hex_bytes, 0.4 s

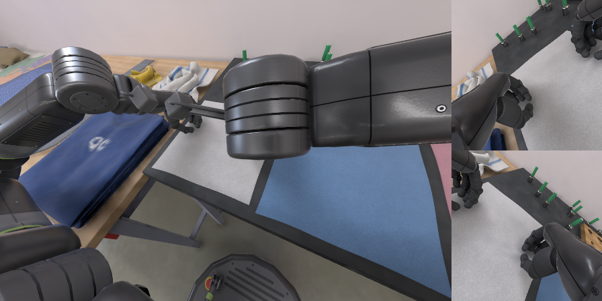R 17 281 216, -10 99 6, 29 -3 96, 11, tips 17 42 119, 21 63 123, 4 72 124, -12 72 122, -28 74 109. L -137 282 287, 10 99 -3, -54 3 -84, 11, tips 17 -42 118, 21 -63 123, 4 -72 123, -12 -72 121, -28 -74 109. Base. Head 26 36. Camera 295, -13 80 58, 99 15 0

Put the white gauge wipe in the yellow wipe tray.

8027F67FA8008008009C77F876D8278008368168018098168007FF8007FF80380180B80A7FC8008008009B77F18878328007BF8167F57E881D8008057FE7FF808800800800800800800
